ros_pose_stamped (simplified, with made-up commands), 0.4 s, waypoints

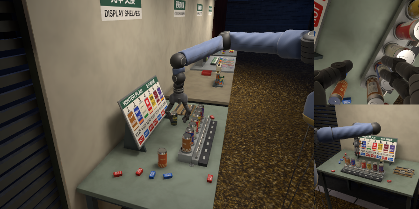R 544 -670 197, -1 -1 -100, -95 31 0, 56, tips 0 -40 176, 15 38 178, -15 39 178. Base. Camera 1082 433 797, -32 -87 -38, -94 35 -1
pose: {position: {x: 0.5437, y: -0.6698, z: 0.1975}, orientation: {x: 0.589, y: -0.808, z: 0.001, w: 0.005}}
gripper: {position: 0.0557}
thumb: {thumb_x: 0.0000, thumb_y: -0.0398, thumb_z: 0.1764}
index: {index_x: 0.0152, index_y: 0.0383, index_z: 0.1779}
middle: {middle_x: -0.0152, middle_y: 0.0385, middle_z: 0.1781}
base: {forward: 0.0000, left: 0.0000, turn_left: 0.000}

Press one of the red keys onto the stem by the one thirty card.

pose: {position: {x: 0.6765, y: -0.6284, z: 0.1859}, orientation: {x: 0.660, y: -0.752, z: 0.004, w: 0.001}}
thumb: {thumb_x: 0.0000, thumb_y: -0.0400, thumb_z: 0.1765}
index: {index_x: 0.0152, index_y: 0.0379, index_z: 0.1779}
middle: {middle_x: -0.0152, middle_y: 0.0387, middle_z: 0.1781}
base: {forward: 0.0000, left: 0.0001, turn_left: 0.000}
